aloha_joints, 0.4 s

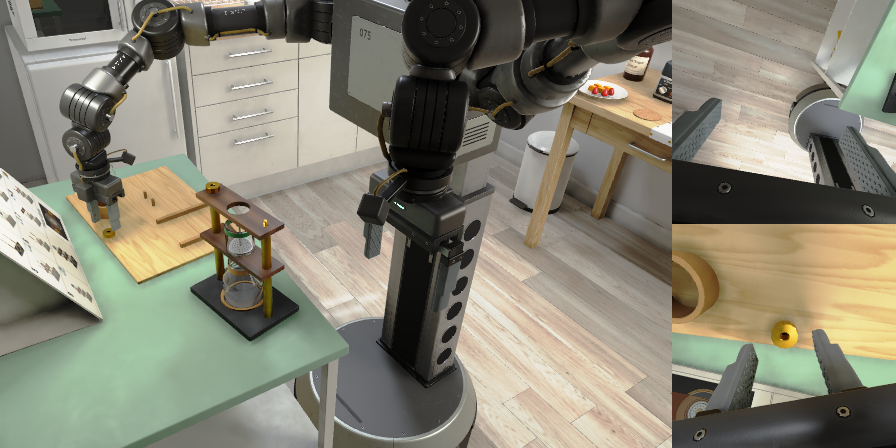R joints 89 29 -126 61 -57 16 -77, 618 -372 53, -1 0 -100, -41 91 0, 52. L joints -31 136 32 105 -70 34 137, 472 430 380, 0 0 -100, 0 -100 0, 110. Torso joints 767. Base. Camera 881 794 820, -52 -64 -57, -79 61 5
[-0.545, 2.376, 0.553, 1.840, -1.214, 0.594, 2.387, 1.00, 1.556, 0.507, -2.195, 1.071, -1.000, 0.278, -1.348, 0.47, 0.767, 0.000, 0.000, 0.000]

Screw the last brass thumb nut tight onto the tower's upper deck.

[-0.544, 2.376, 0.553, 1.841, -1.214, 0.594, 2.387, 1.00, 1.495, 0.489, -2.200, 1.016, -0.952, 0.275, -1.367, 0.11, 0.767, 0.000, 0.000, 0.000]
